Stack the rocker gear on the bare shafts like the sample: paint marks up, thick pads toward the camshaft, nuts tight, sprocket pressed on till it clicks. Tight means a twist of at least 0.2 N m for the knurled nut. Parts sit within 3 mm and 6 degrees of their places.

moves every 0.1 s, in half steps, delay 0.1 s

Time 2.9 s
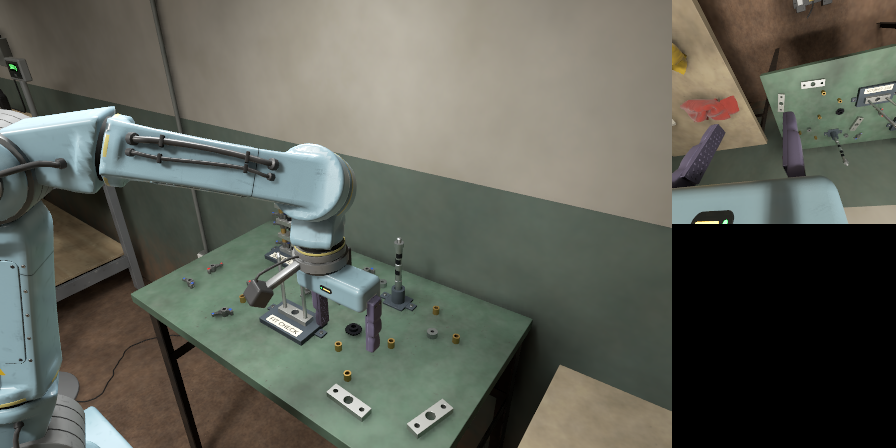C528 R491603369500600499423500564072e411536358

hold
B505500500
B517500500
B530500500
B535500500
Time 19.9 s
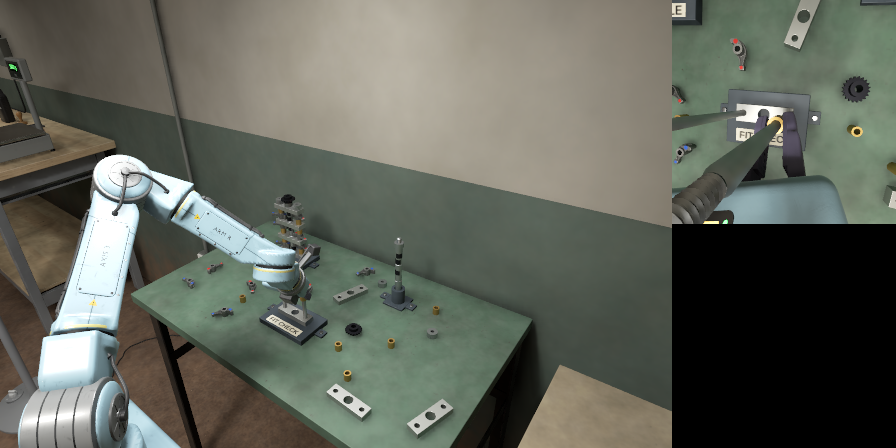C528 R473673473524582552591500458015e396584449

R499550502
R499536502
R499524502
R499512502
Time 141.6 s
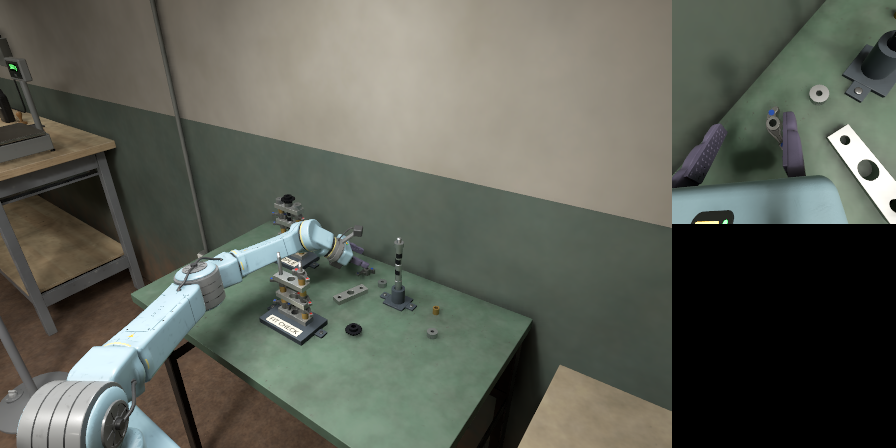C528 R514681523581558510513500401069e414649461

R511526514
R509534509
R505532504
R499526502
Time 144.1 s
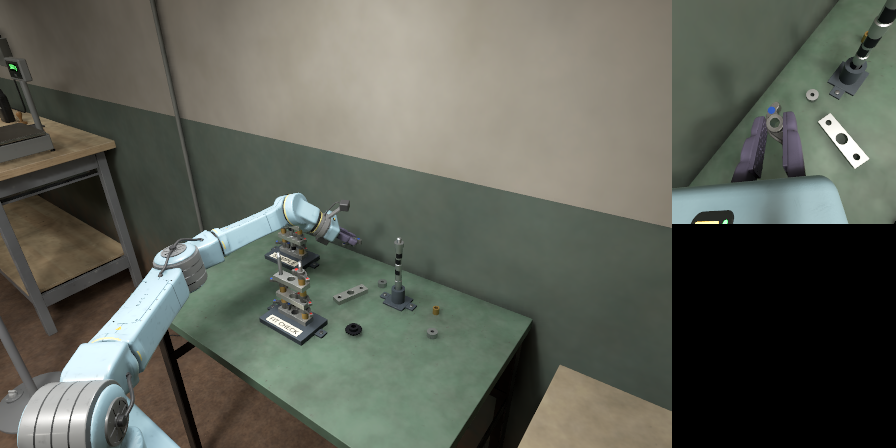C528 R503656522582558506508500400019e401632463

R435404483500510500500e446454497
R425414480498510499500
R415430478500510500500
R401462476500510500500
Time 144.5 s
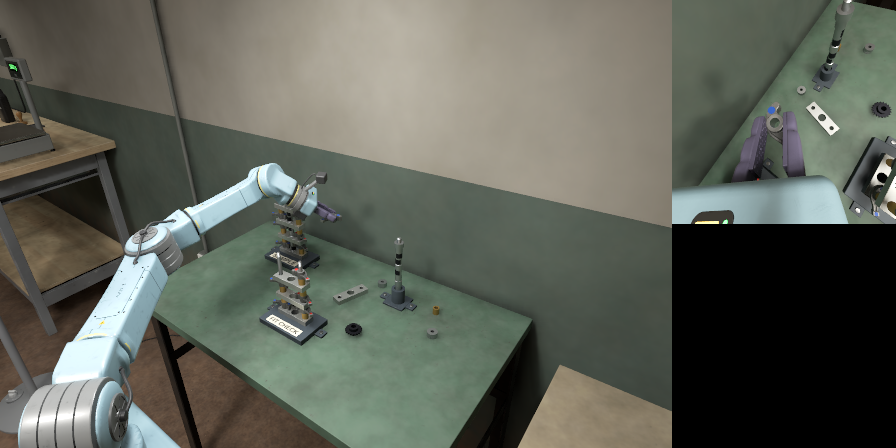C528 R488636518582558501501500400019e387623461

R393496474498510499500
R398536477498510499500
R411566478498510499500
R425588480499510502500
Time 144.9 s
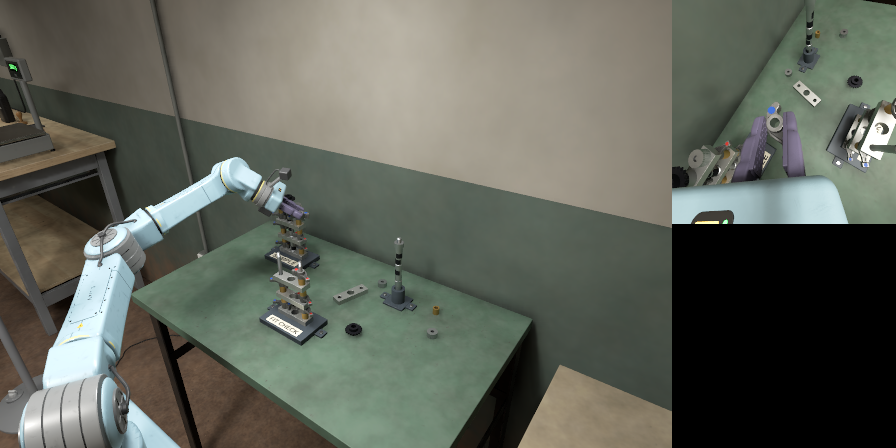C528 R466637513582557496495500400019e367628458

R432598484499510502500
R439602485500510500500
R443606484500508500500
R450604488500508500500
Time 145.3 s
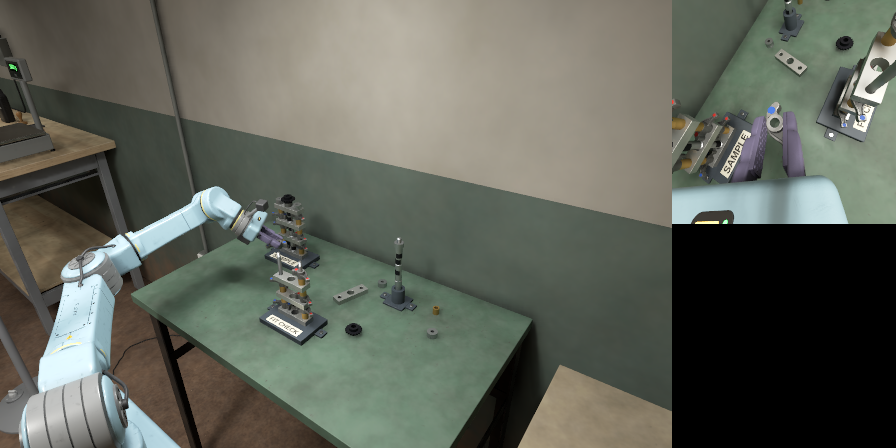C528 R451659510581558490488500401019e355641453

R455602488
R460590490497504501500e480558482
R468578492
R482560496500502500500
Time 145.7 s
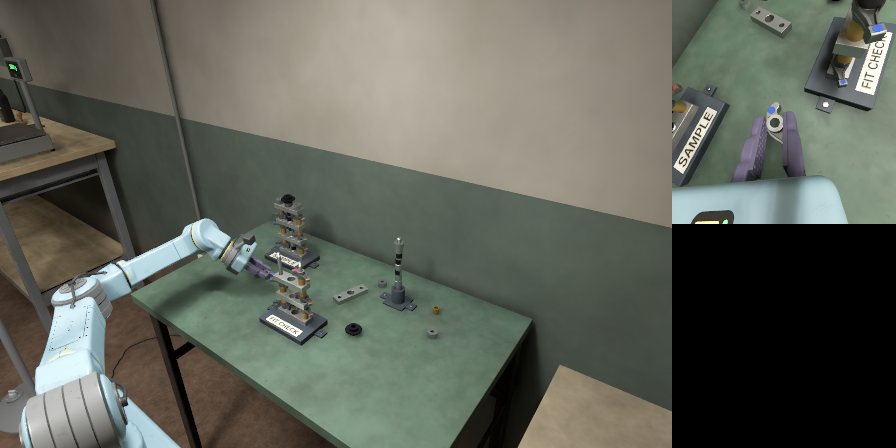C528 R442679507581557486484499401019e351654449

R490540498
R496520500
hold
R500500500
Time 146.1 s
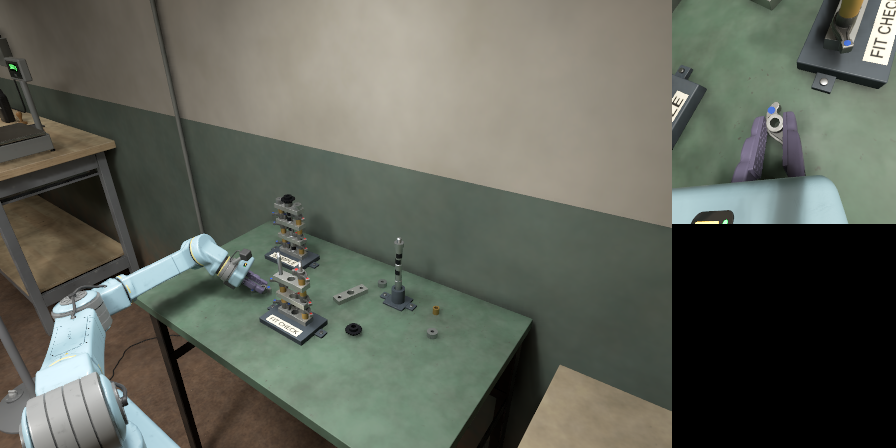C528 R440687507581557486483500401019e350657448

hold
R500500500
R500504500
R500508500
R500510500
R500510500
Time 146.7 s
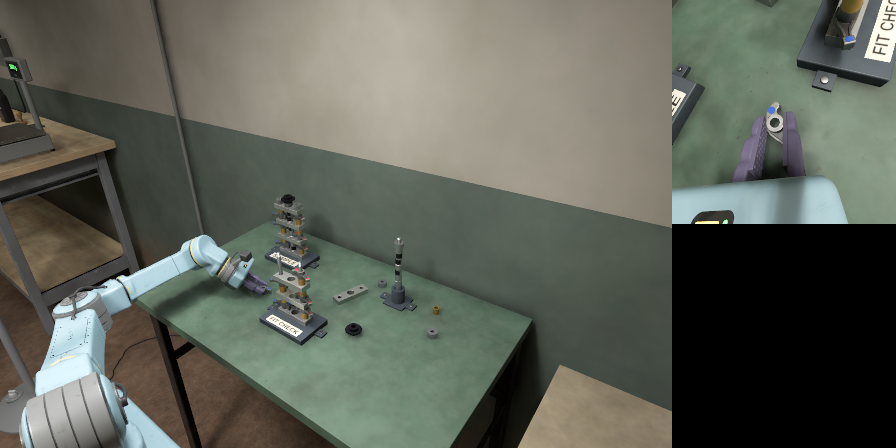C528 R440688507581557486483500401019e350658448

R500500500
hold
hold
hold
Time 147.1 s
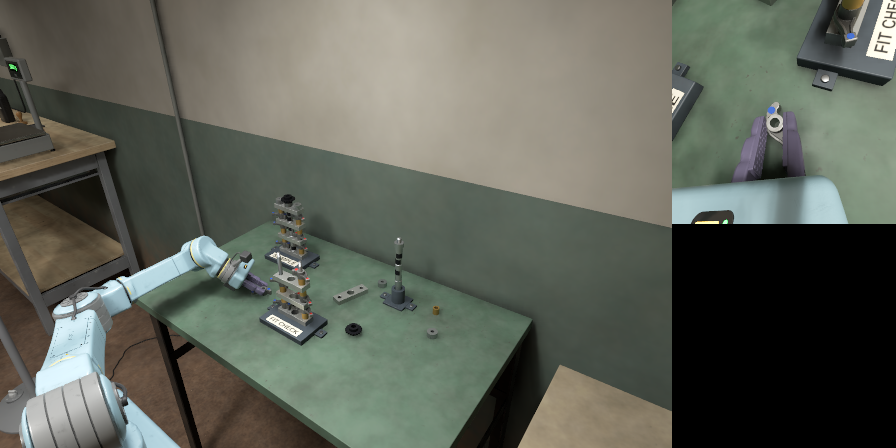C528 R440688507581557486483500401019e350658448

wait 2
R500500496500500500519
R499500493
hold
R498498499
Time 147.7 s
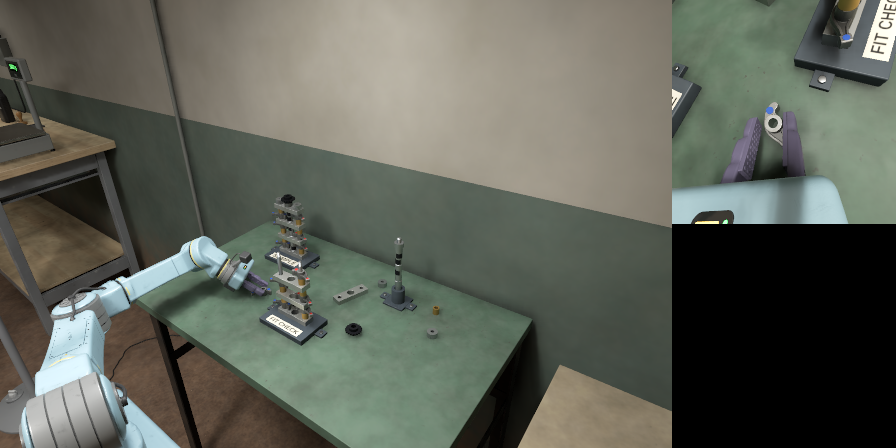C528 R440688506581557486483500401037e349658448

R486490502
R473478505501500503500
R475470502503500517500
R489468495505500531500
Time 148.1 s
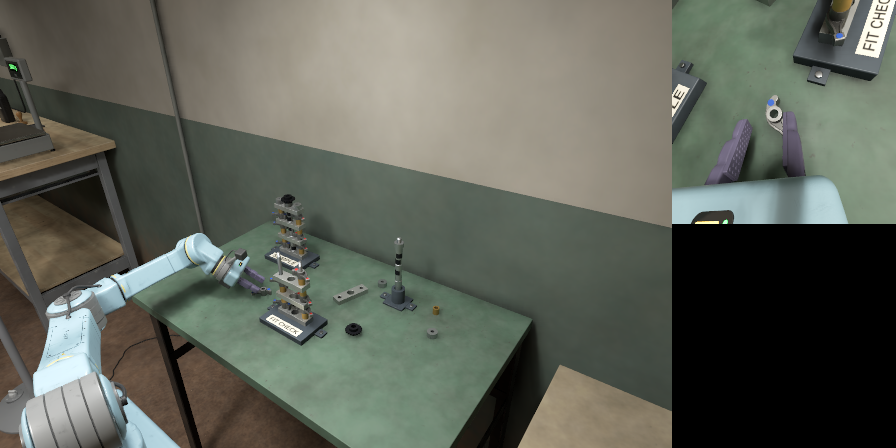C528 R436684506578562487483500401038e347652448

R508474493506500538500
R519486491505500536500
R519500493505500527500
R511510496503500517500
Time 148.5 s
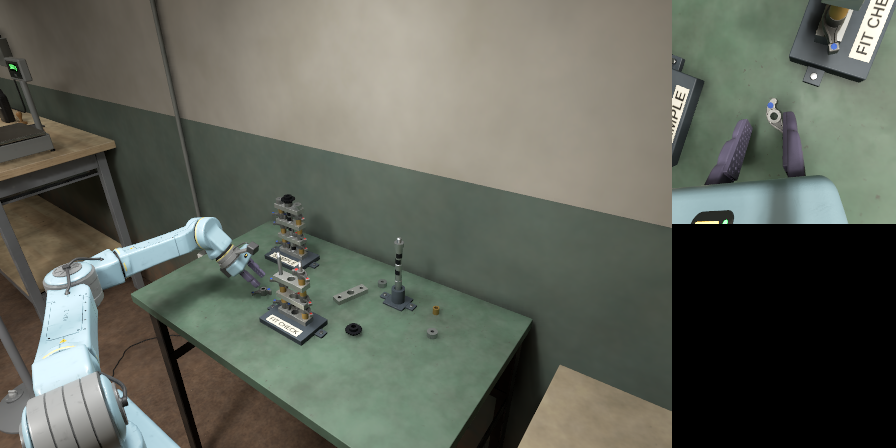C528 R438681505560580490483500401038e351637451

R505510498500500509500
R503506499
R500502500502500501500
hold
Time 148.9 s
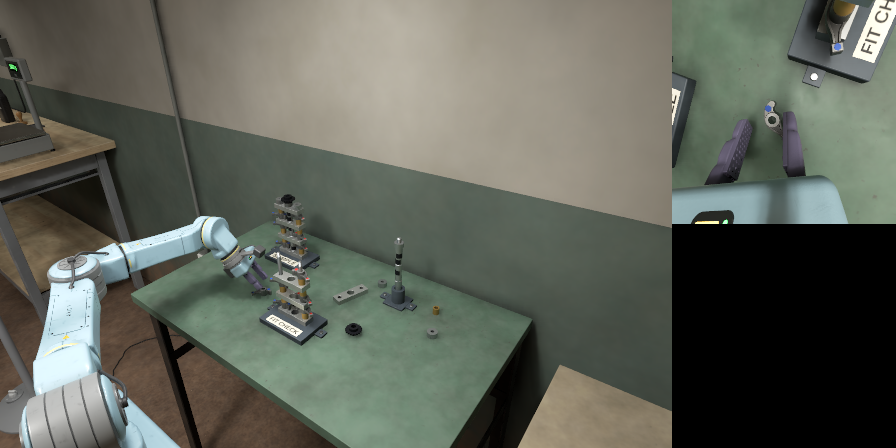C528 R439683504556582490483500401038e352636452

hold
hold
R505506504498488499494
R507516508498478499500
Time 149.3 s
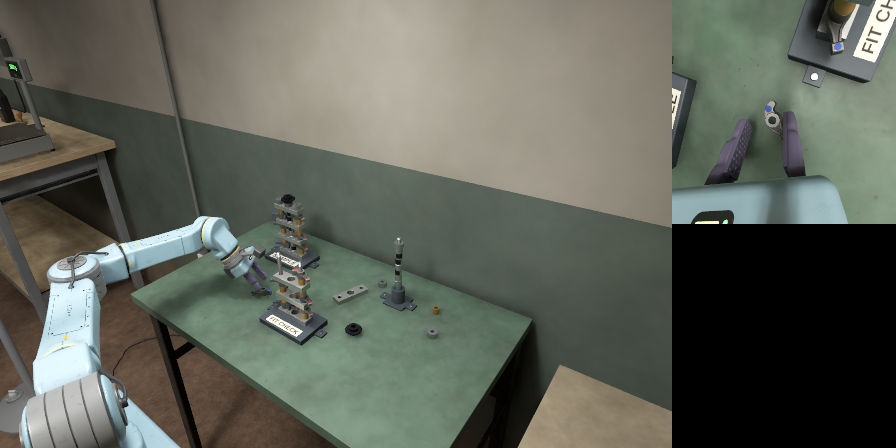C528 R440683505557582492487500401036e352636452

R506526507500484500500
R503530504
R502528501500498500500
R500520500
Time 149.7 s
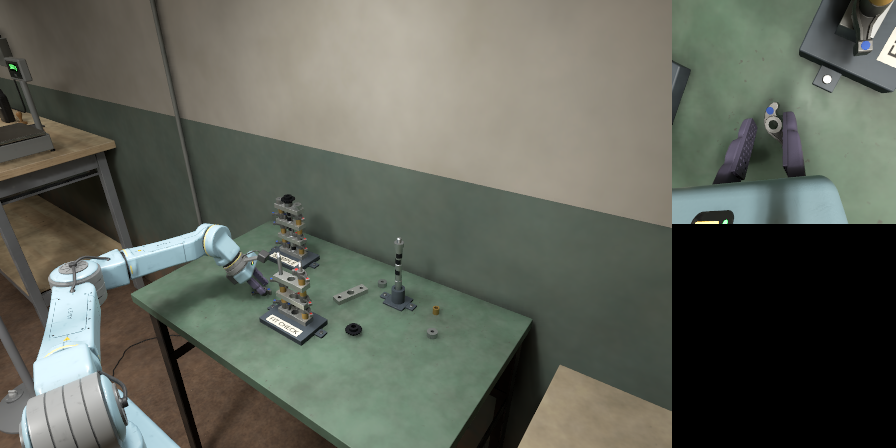C528 R441689506557582496494500400032e352640452

R498510499
hold
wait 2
R500498500500500500468
hold
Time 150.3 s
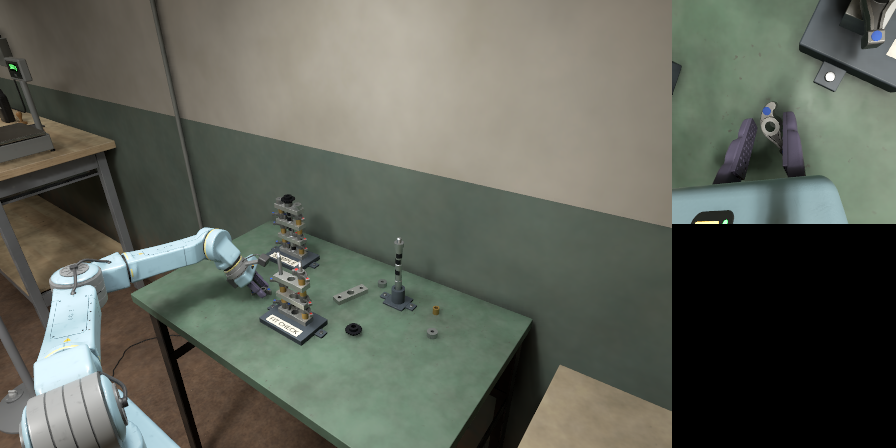C528 R440690506557582497495500400032e352640452

hold
hold
hold
hold
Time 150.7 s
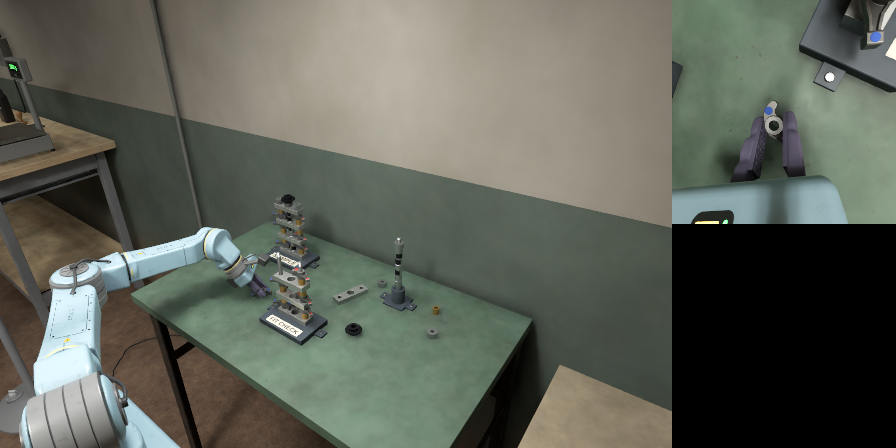C528 R440690506557582497495500400019e352640452

R500490500
R502472501
R504448495500506500500e500472500
R510426487500514500500
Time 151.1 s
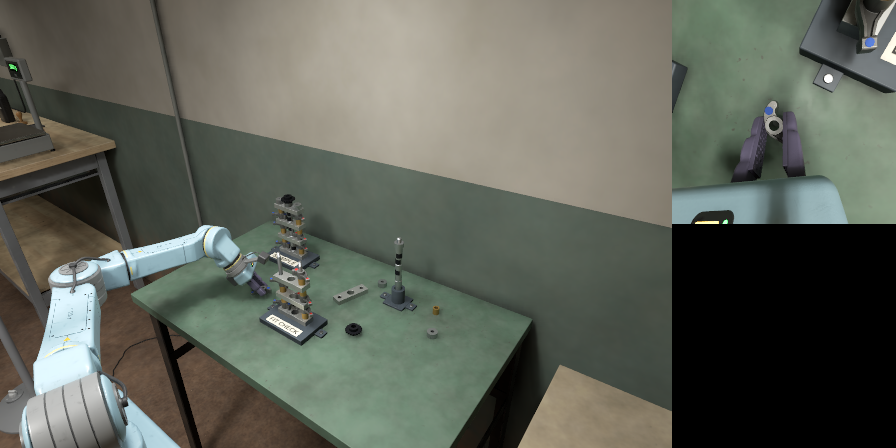C528 R441686506557582496494500400019e352637452

R518412480500524500500
R526402473500536500500
R531402466500542500500e540444514
R534402465500544500500
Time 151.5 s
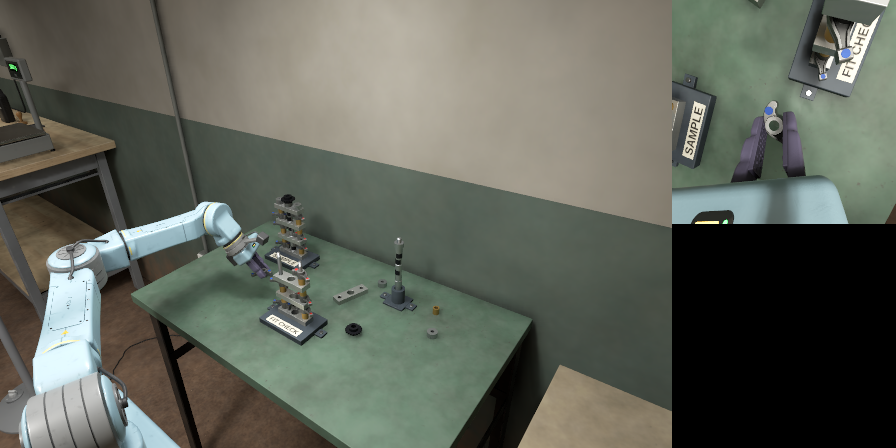C528 R445666501555582485473500404019e357624454

R532404464500544500500
R531406466499542502500
R528414469497534501500
R526428473498524499500
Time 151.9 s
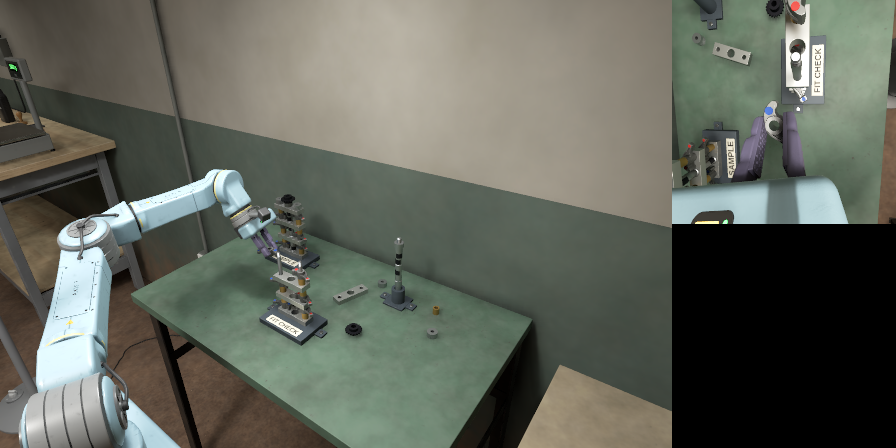C528 R452645493547582468444500417019e368610455

R518458480500514500500
R513490486500506500500
R508508493
R503510499
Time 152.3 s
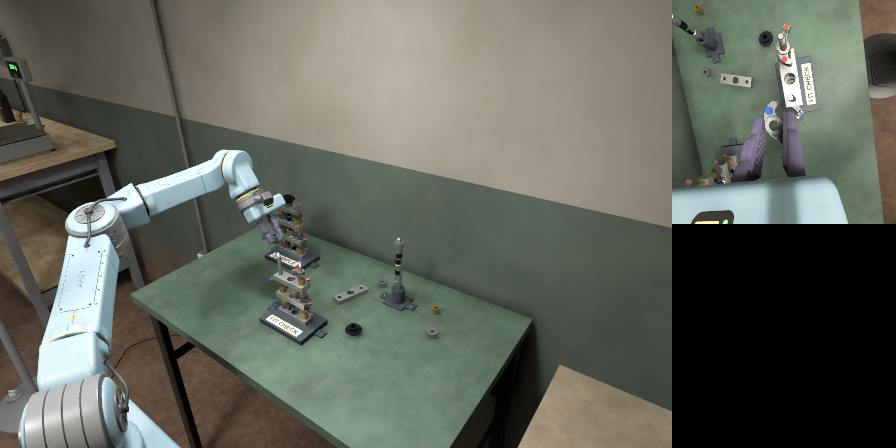C528 R455639489544582464437500423019e371607455

R500504500
hold
hold
hold
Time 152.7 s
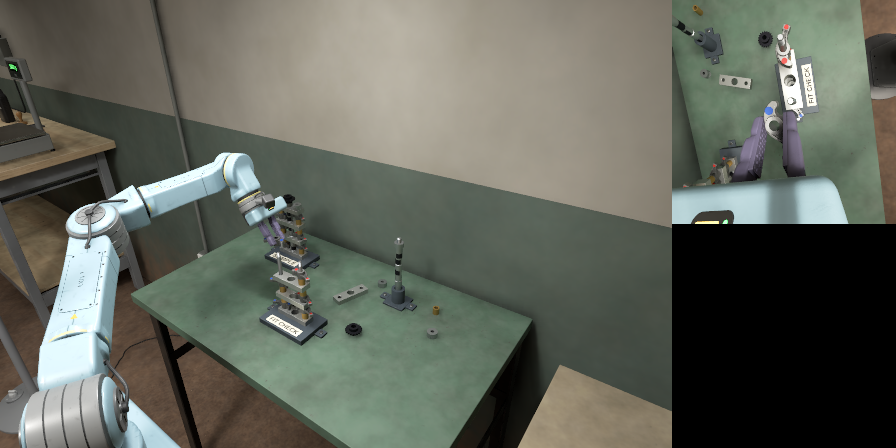C528 R455639489544582464437500423019e371608455

R501500498
R501500494500502500500
R502500490500504500500
R503500488500504500500
R503500488500504500500
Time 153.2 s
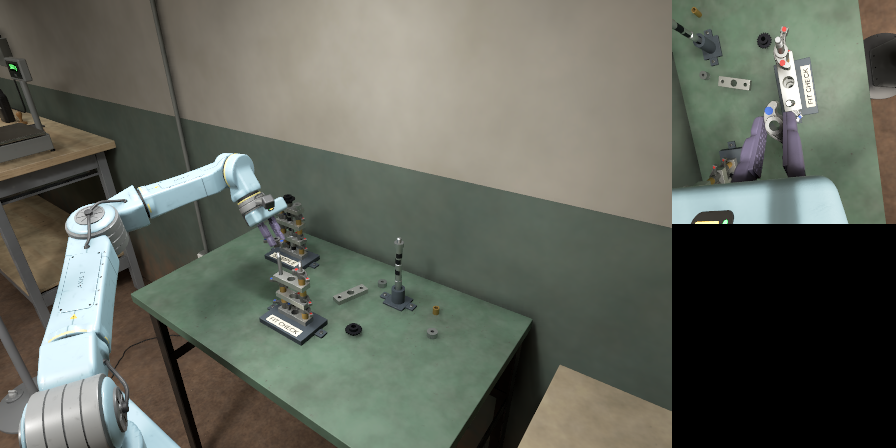C528 R456639487544582463435500424019e371607455

R501500489500504500500
R501500489500504500500
R501500489500504500500
R502500490500506500500
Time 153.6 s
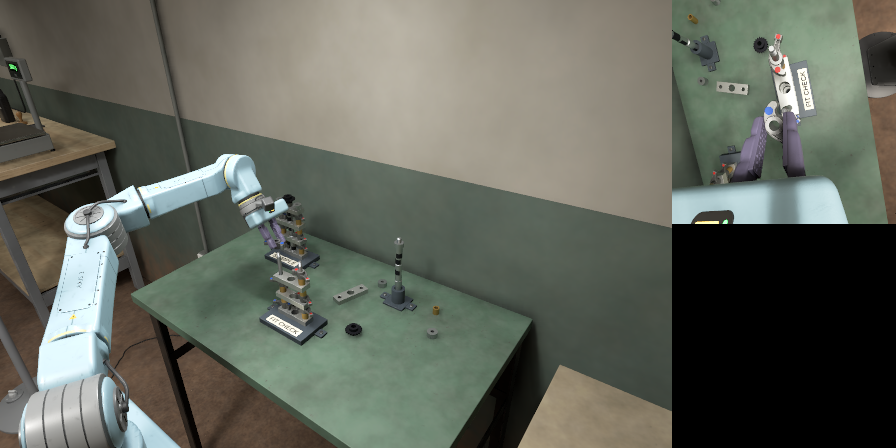C528 R456640485543582462433500426019e370607455

R502500490500508500500
R502502490500508500500
R500504491500508500500
R501508494500506500500
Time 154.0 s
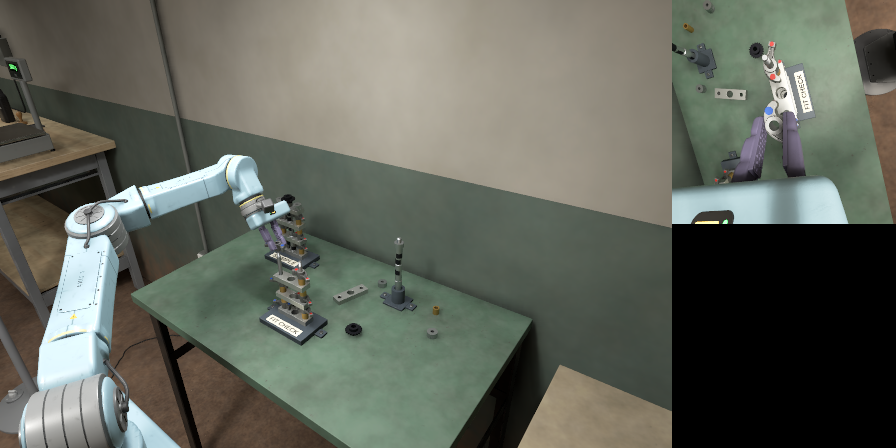C528 R456640482540582460429500430019e371607455

R501510498
R500510500
R500510500
R500512500
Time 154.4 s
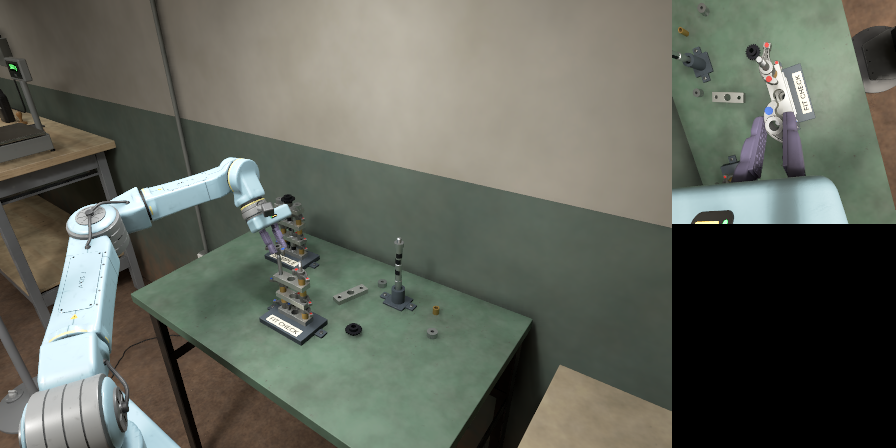C528 R457642482540582459428500431019e371608455

R500512500
R498510499
R498510499
R500510500
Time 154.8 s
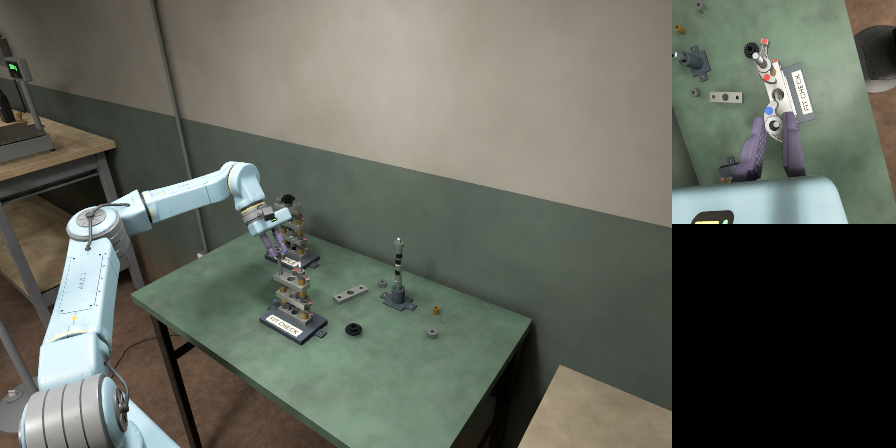C528 R456644482540582459428500431019e370610455

R502510501
R500508500
hold
hold
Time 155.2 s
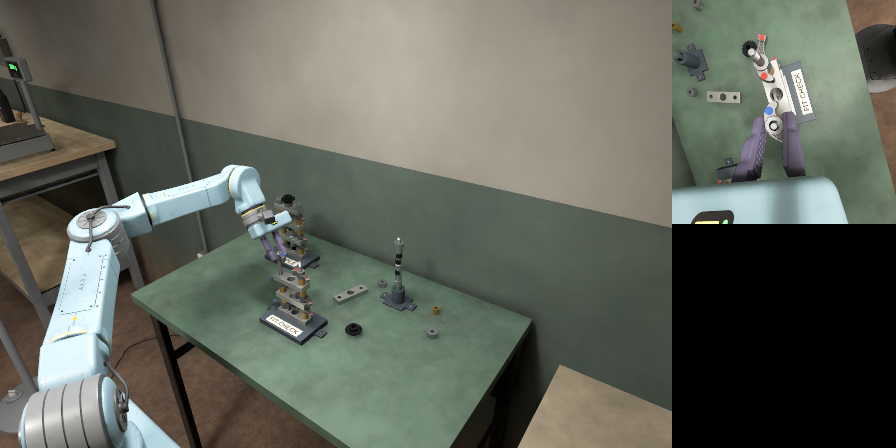C528 R456646482540582459428500431019e370611456

hold
R500510500e500516504
R500522500e497524505
R500534500e497524505
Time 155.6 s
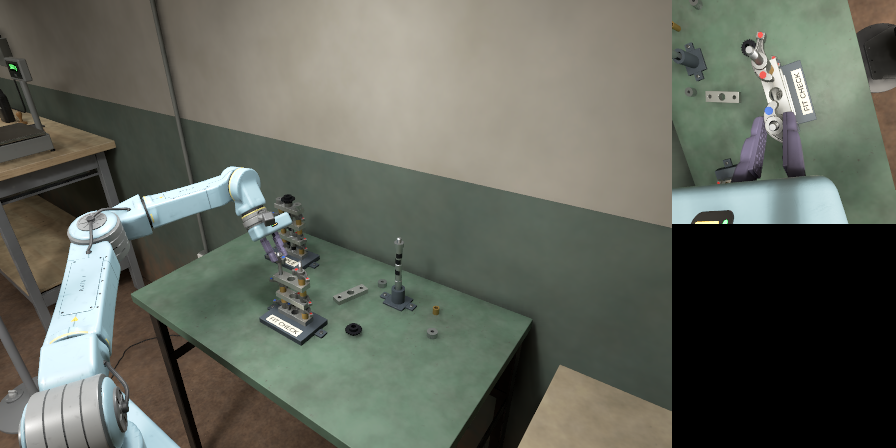C528 R456649482540582459428500431019e369614456

R500536500e496518503
R500536500e498518504
R500528500e498518504
R500520500
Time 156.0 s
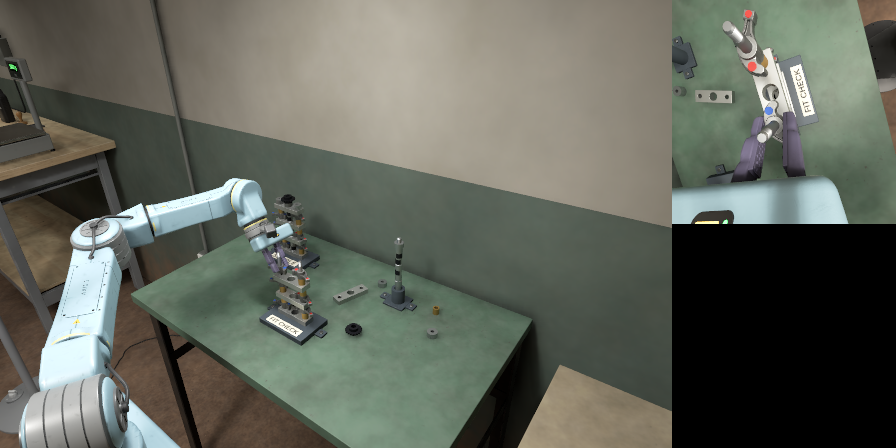C528 R456656482540582459428500431019e369618457

R500514500
R500512500
hold
hold
R498506499499502502515
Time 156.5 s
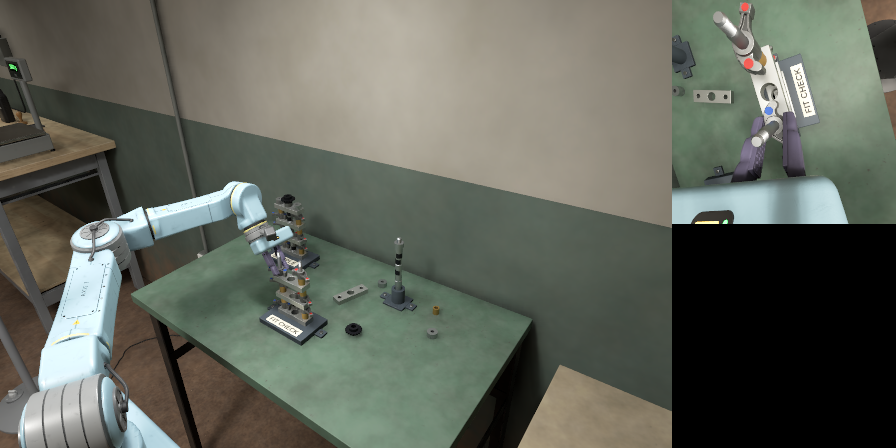C528 R456657482540582459428501431019e368618457

R495502496
R497498496
R498494499
R492484507
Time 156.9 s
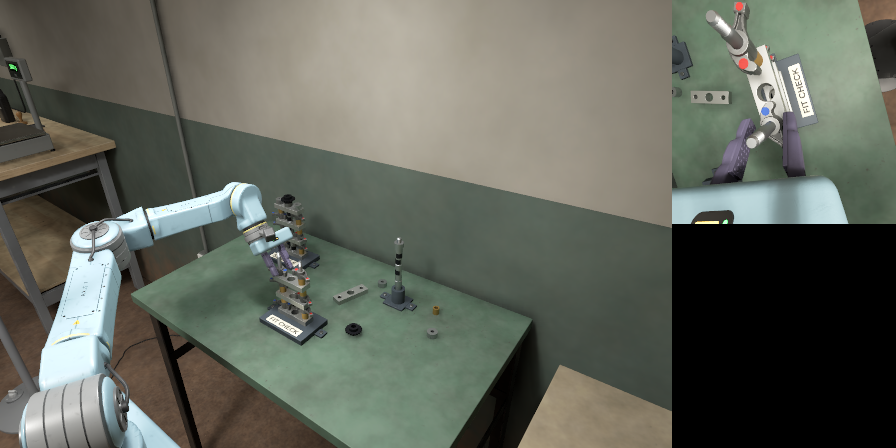C528 R456657481539582458427500431034e368618457

R483466512500498500500
R476440504500496500500
R475420486500490500500
R499420455500480500500
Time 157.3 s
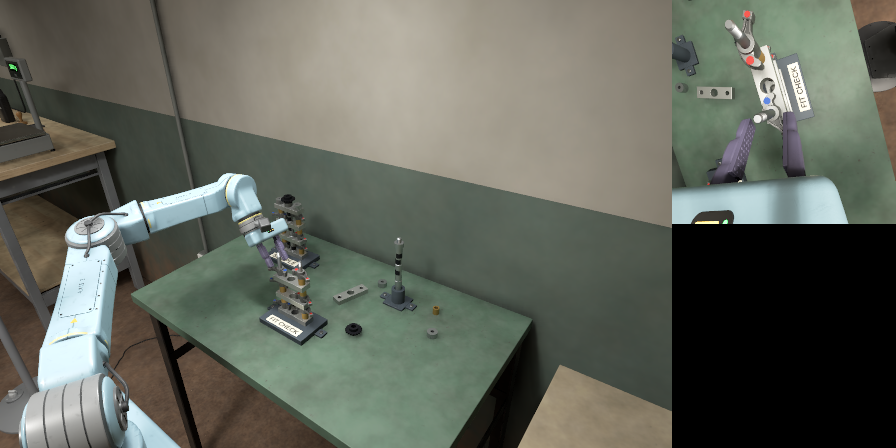C528 R452647482540582459429500430034e365610454

R530428432500472500500
R567450437500466500500
R595470454500462500500e532484506
R615484468499456497500e554492517
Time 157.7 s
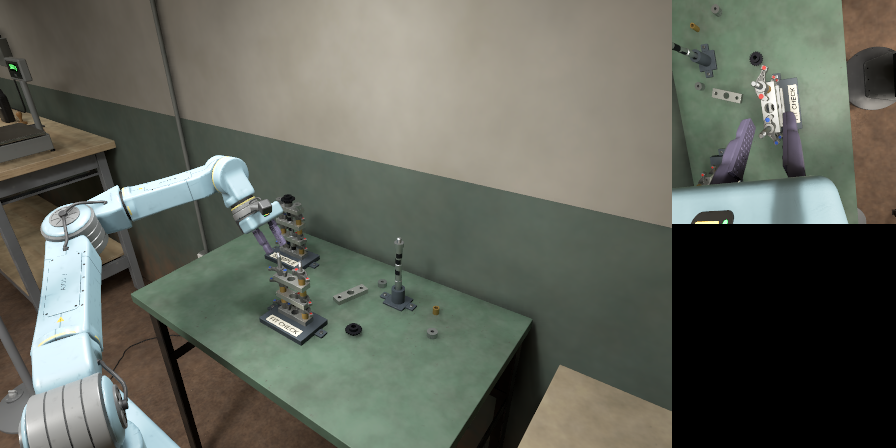C528 R461634470548582470447500415034e365604452

R618492478499452497500
R618496485501450498500
R620500488501448498500
R619504492501446498500
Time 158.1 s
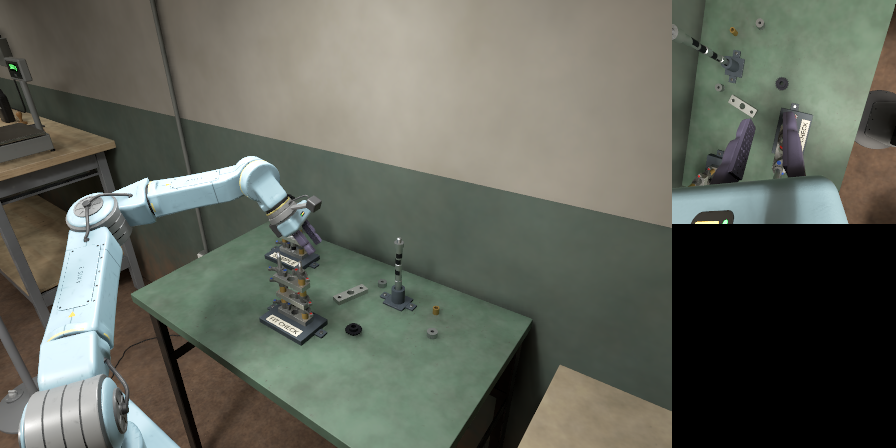C528 R487632465556582488480500402034e381598454

R618510493500446500500e604464496
R615520499501446498500e612472493
R612532506501444498500e619476487
R606544514501444498500e622488484
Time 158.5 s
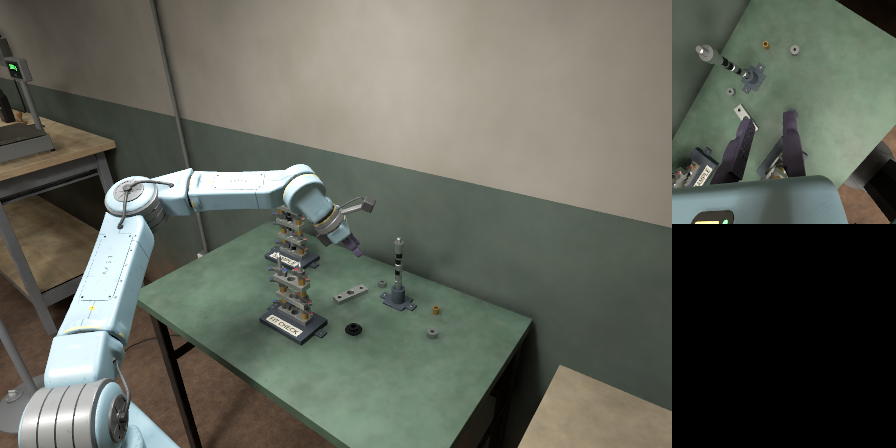C528 R512636464556582511520499402034e405592452

R601554521503446499500e625506483
R594566526502448501500
R588574528500450500500
R582580532501454498500
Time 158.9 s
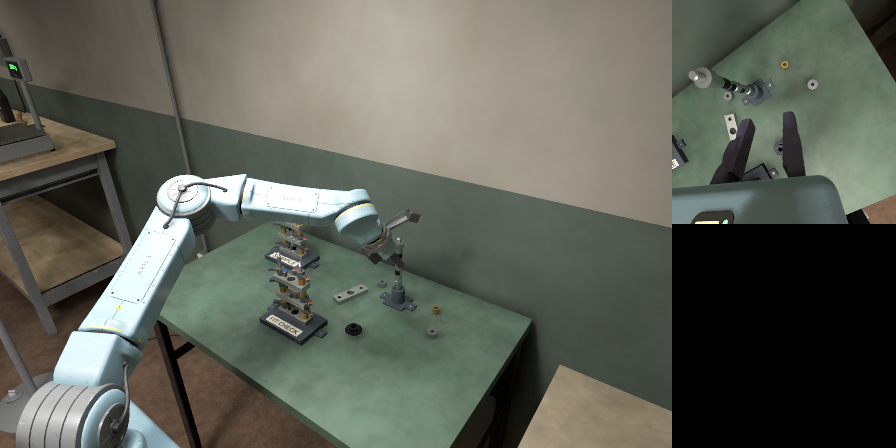C528 R534648468547582531556499417034e432596448

R575582533502456501500
R571586533502460501500
R567588531502468501500
R554584530502476501500
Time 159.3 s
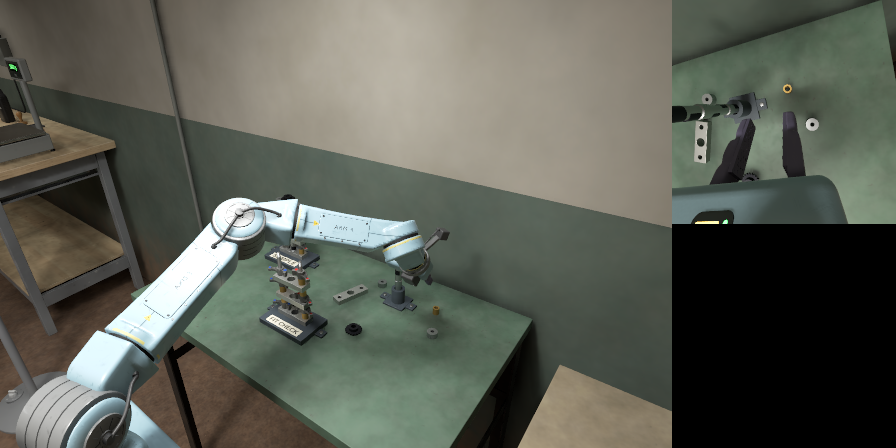C528 R550666474536582544578499438034e455610442

R541572521502484501500
R524554516
R513540510
R504522506
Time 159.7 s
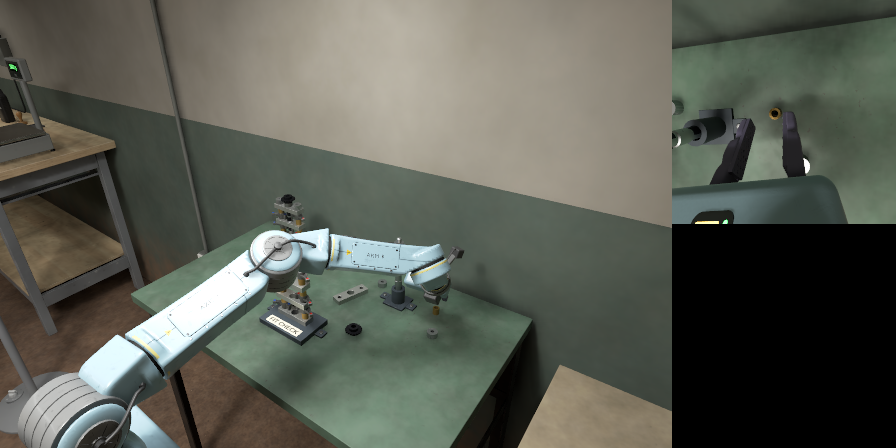C528 R559680477532582547584499445034e464622437

R500510504
hold
hold
hold
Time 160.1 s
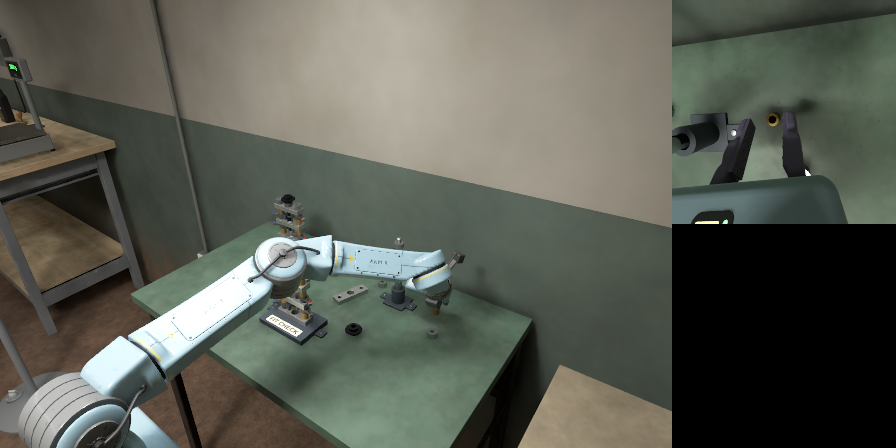C528 R559682478531582548584500445034e465623437

R493512506502500501494
R490526511
R491534509500498500500
R496530503
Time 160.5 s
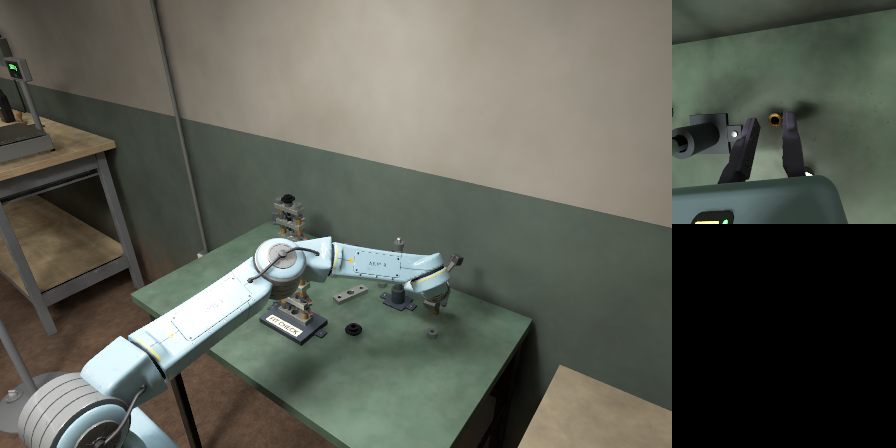C528 R557686480531582548584500446028e464625438

R500524500e498524504
R500518500e501518503
R500510500
hold
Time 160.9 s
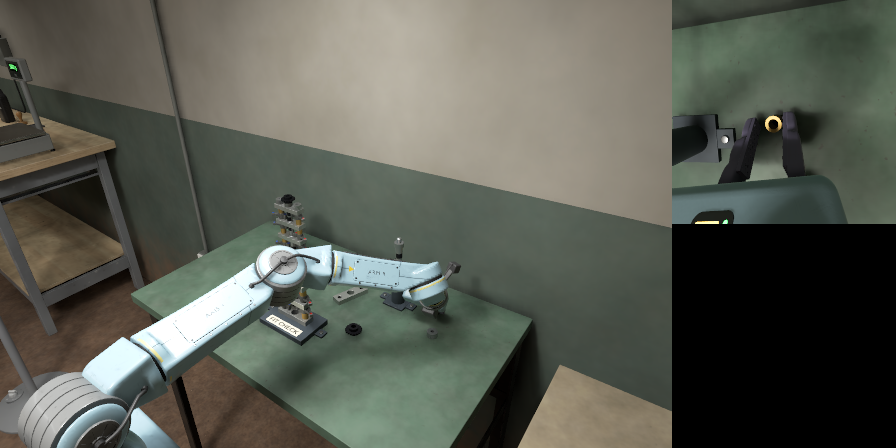C528 R557691480531582548584500446028e464628438

R500500500
hold
R500500500500500500472
hold
hold
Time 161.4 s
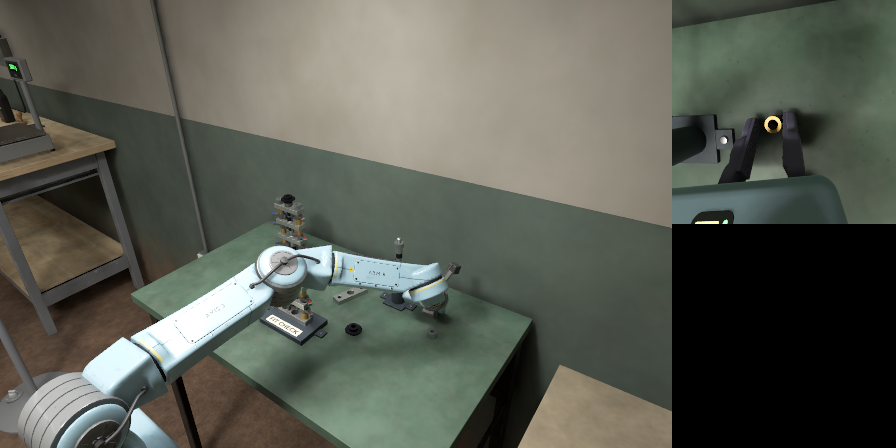C528 R557691480531582548584500446021e464628438

hold
hold
hold
R500496500
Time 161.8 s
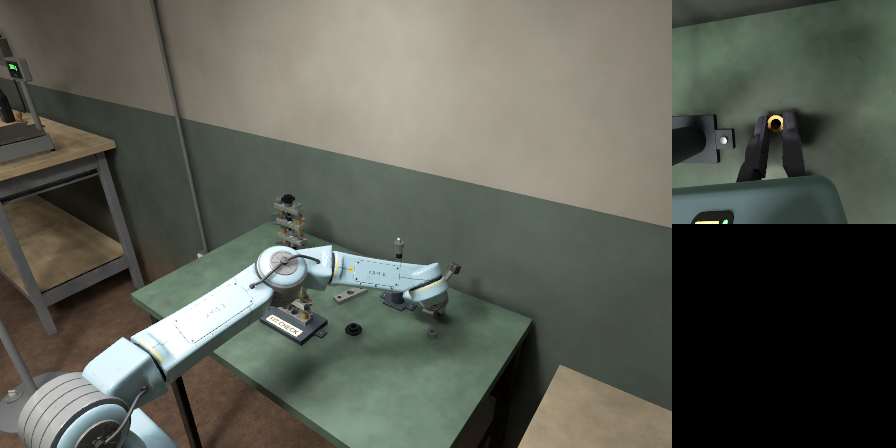C528 R557691480531582548584500446015e464628438

R497478501
R489458499
R462442500500502500500
R434436500
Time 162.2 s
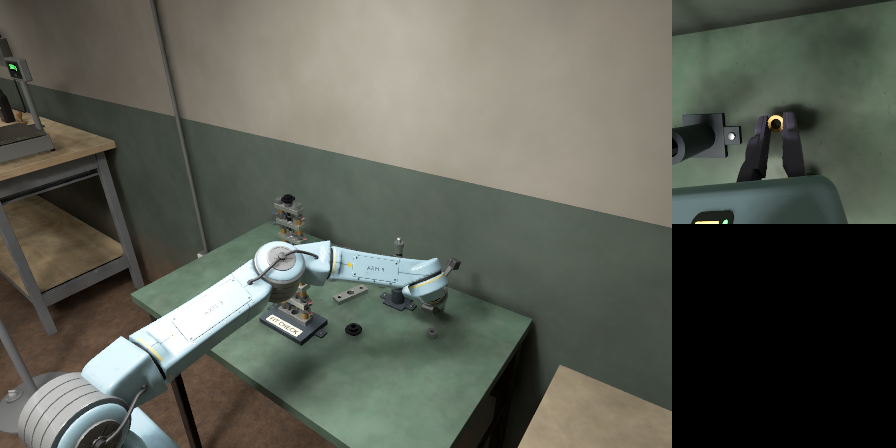C528 R556685479531582548584500446015e460621441

R411436502500502500500
R400442502500504500500
R394446501497504501500e391434535
R392448500497504501500e390440528
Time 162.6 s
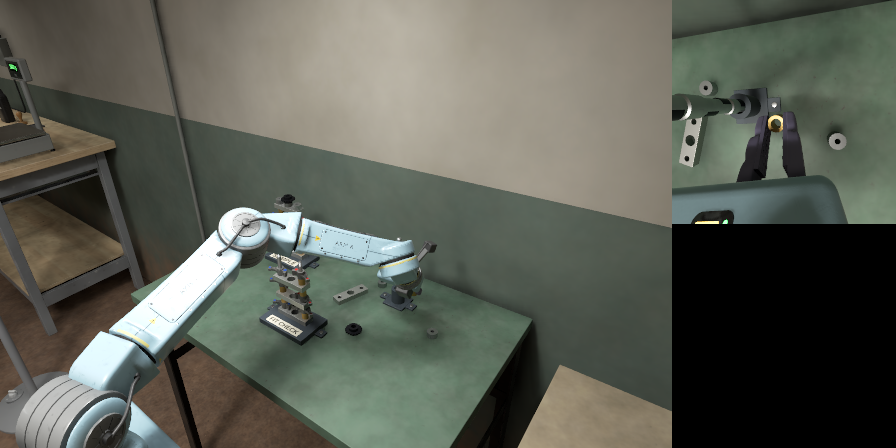C528 R536671480532581548583500444015e438605449

R392450500499504502500e390440517
R392450500499506502500
R394450501
R394450501498504499500
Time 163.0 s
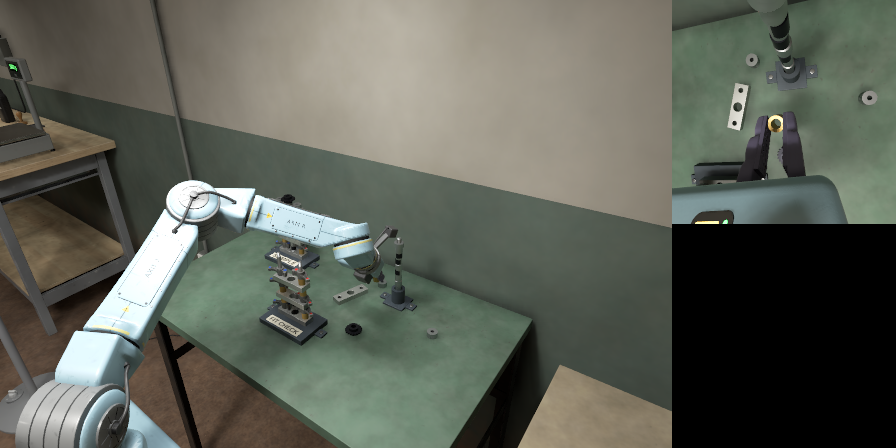C528 R513660480533582547581500441015e415592451

R392450500498506499500
R391448502500506500500e386458480
R392448500e388462474
R394450501499504502500e392464467
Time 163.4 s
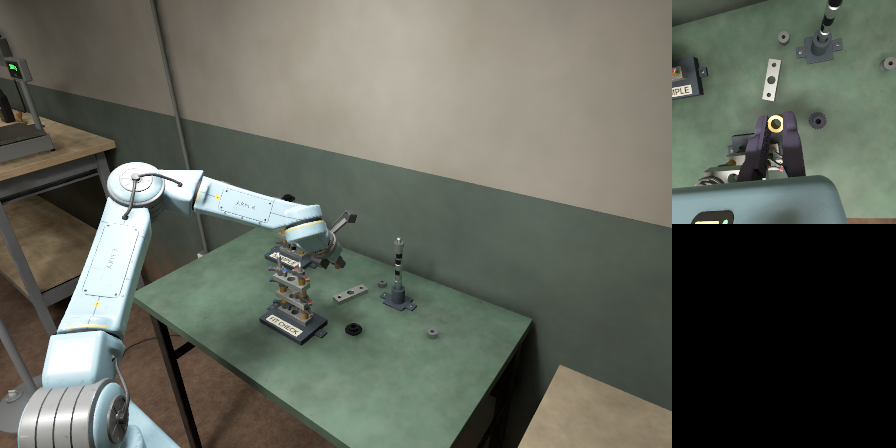C528 R489649480535582546579500439015e391582447

R394452501e393468461
R395456502500504500500
R406468502
R420480500498502499500
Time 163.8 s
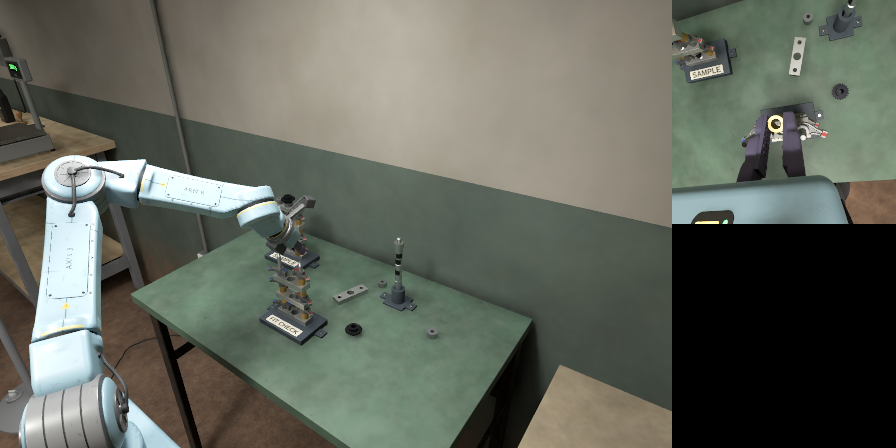C528 R466639481536582545578501437015e369576438

R447500500
R471512502
R488512503
R493506501
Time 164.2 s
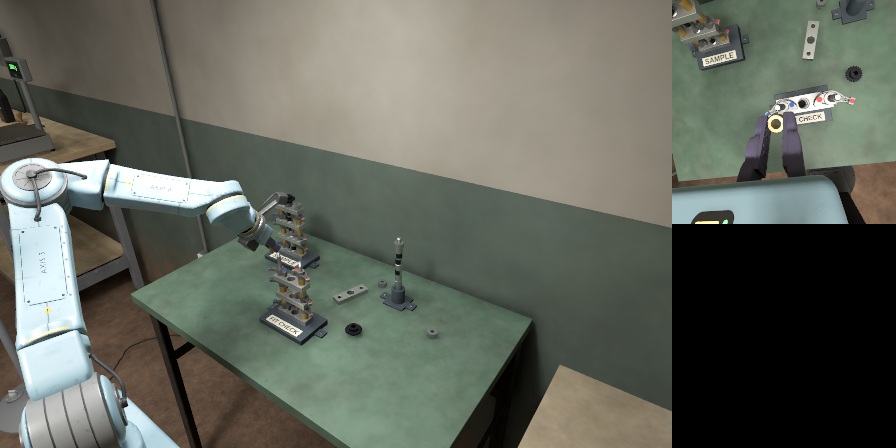C528 R456639481537582544577500436015e362576435

hold
hold
hold
R504500502
R506500505
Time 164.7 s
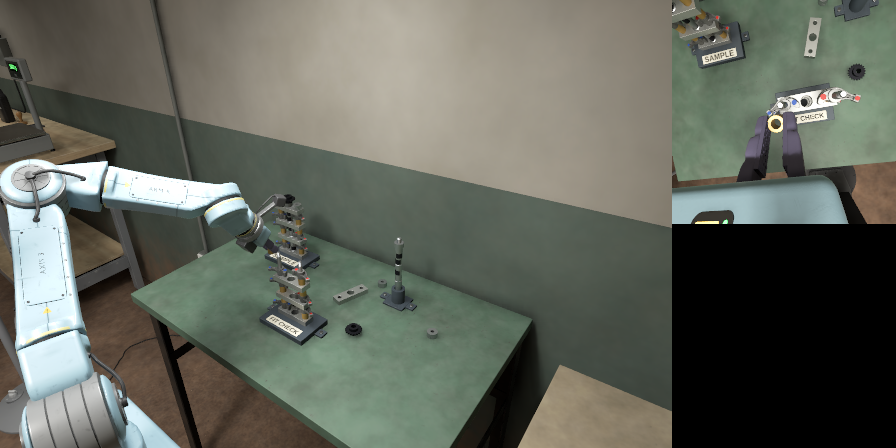C528 R456639481537582544577500436015e362576435

R507500508
R506500507
R506500507
R507500508
